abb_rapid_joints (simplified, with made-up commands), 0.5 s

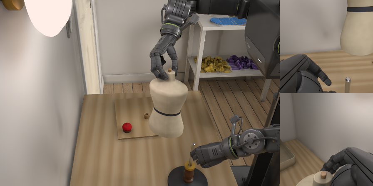R joints 94 -2 -76 79 76 -57 68, 483 249 432, -26 51 -82, 89 47 1, 22, tips 13 21 104, 20 54 105, 5 57 105, -9 36 47, -18 35 43. L joints 66 102 -102 128 33 -12 93, 391 339 190, 18 -56 -81, -96 -29 -2, 6, tips 13 -25 105, 13 -51 106, 6 -38 53, -8 -36 48, -18 -35 43. Torso joints 791. Base. Camera 594 969 880, -3 -81 -58, -100 4 0
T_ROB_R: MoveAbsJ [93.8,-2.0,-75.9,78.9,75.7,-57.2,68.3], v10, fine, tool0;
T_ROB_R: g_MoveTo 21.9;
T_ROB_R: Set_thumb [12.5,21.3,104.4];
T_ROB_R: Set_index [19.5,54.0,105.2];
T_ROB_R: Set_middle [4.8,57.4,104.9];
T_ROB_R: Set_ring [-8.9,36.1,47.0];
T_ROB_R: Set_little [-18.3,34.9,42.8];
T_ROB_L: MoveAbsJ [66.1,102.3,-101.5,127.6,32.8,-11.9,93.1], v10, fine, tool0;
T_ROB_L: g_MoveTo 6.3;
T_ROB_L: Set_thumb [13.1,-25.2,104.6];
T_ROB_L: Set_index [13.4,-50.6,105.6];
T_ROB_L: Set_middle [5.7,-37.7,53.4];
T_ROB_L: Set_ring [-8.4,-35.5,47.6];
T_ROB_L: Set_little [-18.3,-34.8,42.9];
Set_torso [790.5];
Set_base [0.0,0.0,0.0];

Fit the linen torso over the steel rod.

T_ROB_R: MoveAbsJ [99.5,-4.7,-82.0,81.4,81.2,-52.1,71.1], v100, fine, tool0;
T_ROB_R: g_MoveTo 7.4;
T_ROB_R: Set_thumb [13.8,34.4,101.3];
T_ROB_R: Set_index [18.5,48.0,103.2];
T_ROB_R: Set_middle [5.2,52.4,102.8];
T_ROB_R: Set_ring [-9.1,36.4,46.9];
T_ROB_R: Set_little [-17.8,34.5,43.6];
T_ROB_L: MoveAbsJ [43.3,105.2,-75.0,118.5,104.2,-8.5,27.8], v300, fine, tool0;
T_ROB_L: g_MoveTo 40.7;
T_ROB_L: Set_thumb [13.1,-3.4,104.8];
T_ROB_L: Set_index [12.8,-75.9,105.6];
T_ROB_L: Set_middle [5.7,-36.2,61.7];
T_ROB_L: Set_ring [-8.4,-35.1,54.2];
T_ROB_L: Set_little [-17.4,-32.6,49.2];
